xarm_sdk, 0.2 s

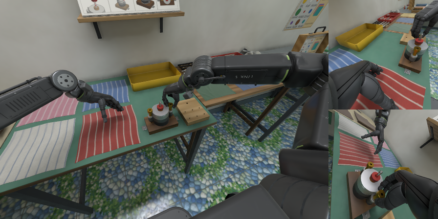R 485 -187 109, 0 1 -100, 78 62 0, 17, tips 13 23 105, 21 52 106, 5 53 106, -8 34 55, -18 33 50. L 536 50 84, -52 -23 -83, -72 63 28, 81, tips 13 10 103, 18 -89 104, 3 -90 105, -11 -90 102, -24 -88 86. Base. Head -20 45. Camera 130 -28 468, 66 -24 -71, -34 -94 0
right.set_servo_cartesian([485.4, -186.7, 109.3, 179.8, -0.3, 128.4])
right.set_gripper_position(181)
right.move_thumb(12.8, 22.9, 105.2)
right.move_index(20.6, 52.3, 105.5)
right.move_middle(5.3, 53.1, 105.9)
right.move_ring(-8.3, 34.1, 55.3)
right.move_little(-18.2, 32.7, 50.2)
left.set_servo_cartesian([536.3, 50.5, 84.4, 161.5, -29.5, -122.0])
left.set_gripper_position(850)
left.move_thumb(12.6, 10.4, 103.3)
left.move_index(17.7, -89.1, 104.2)
left.move_middle(3.4, -89.6, 105.2)
left.move_ring(-10.5, -90.1, 102.1)
left.move_little(-23.7, -87.9, 85.7)
base.move(0.0, 0.0, 0.0)
head.move(-20.0, 44.9)

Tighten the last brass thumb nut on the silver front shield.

right.set_servo_cartesian([485.1, -187.0, 109.0, 179.9, -0.3, 128.1])
right.set_gripper_position(3)
right.move_thumb(13.8, 38.4, 100.4)
right.move_index(19.1, 48.3, 103.6)
right.move_middle(5.3, 45.7, 102.5)
right.move_ring(-8.3, 34.1, 53.2)
right.move_little(-17.2, 32.7, 48.2)
left.set_servo_cartesian([536.2, 50.3, 84.5, 161.5, -29.5, -122.0])
base.move(-0.2, 0.0, 0.0)
